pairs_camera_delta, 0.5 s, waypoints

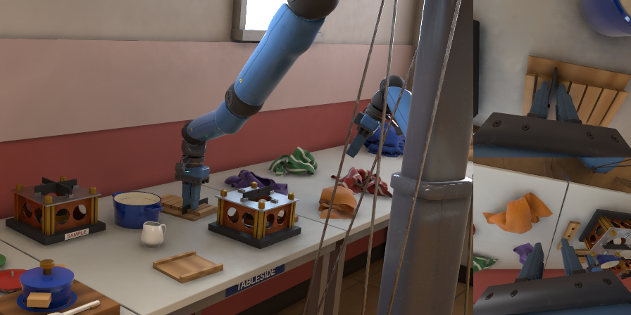R 352 -20 1893, -46 82 35, -35 19 -92, 34. L -141 142 1906, -7 97 23, -84 -18 50, 19. Base. Camera 613, 7 -97 -23

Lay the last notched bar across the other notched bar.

R: position x=+0 y=+0 z=+0 rotation rx=-0.1 ry=-0.1 rz=+0.0 | L: position x=+0 y=+0 z=+0 grip=-19 | base forward=+0 left=+0 turn_left=+0.0
